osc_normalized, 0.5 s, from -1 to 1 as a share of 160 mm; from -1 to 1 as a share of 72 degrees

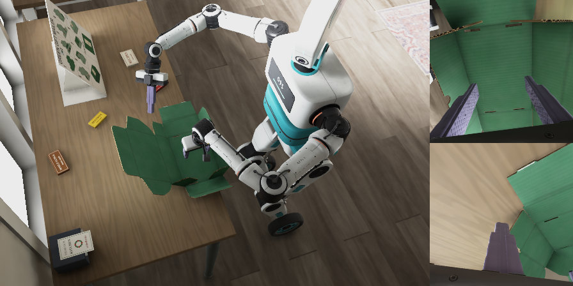R 589 -249 64, 24 58 -78, -79 58 19, 0. L 474 35 109, 0 -24 -97, 100 5 -1, 79. Base. Camera 754 818 1514, -22 -48 -85, -94 33 6

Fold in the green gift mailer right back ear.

[0.125, 0.279, -0.234, 0.046, 0.046, -0.109, 1.00, 0.008, -0.036, -0.570, 0.009, -0.006, -0.016, -0.24, 0.000, 0.000, 0.000]
